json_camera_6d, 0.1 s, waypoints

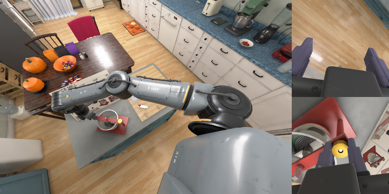R -374 140 694, 0 46 89, -86 -45 23, 27. L -369 445 234, 0 45 89, 45 -80 40, 94. Base. Head -63 63. Camera 1740, 0 -45 -89
{"right": {"position": [-0.374, 0.140, 0.694], "rotation": [-0.508, 0.767, -0.392, -0.861, -0.453, 0.231], "gripper": 0.027}, "left": {"position": [-0.369, 0.445, 0.234], "rotation": [-0.892, -0.403, 0.205, 0.452, -0.795, 0.404], "gripper": 0.094}, "base": [0.000, 0.000, 0.000], "head": [-1.101, 1.101]}

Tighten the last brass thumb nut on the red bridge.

{"right": {"position": [-0.375, 0.139, 0.694], "rotation": [-0.974, 0.201, -0.105, -0.227, -0.868, 0.442], "gripper": 0.000}, "left": {"position": [-0.369, 0.445, 0.233], "rotation": [-0.892, -0.403, 0.205, 0.452, -0.795, 0.404], "gripper": 0.094}, "base": [0.000, 0.000, 0.001], "head": [-1.085, 1.099]}
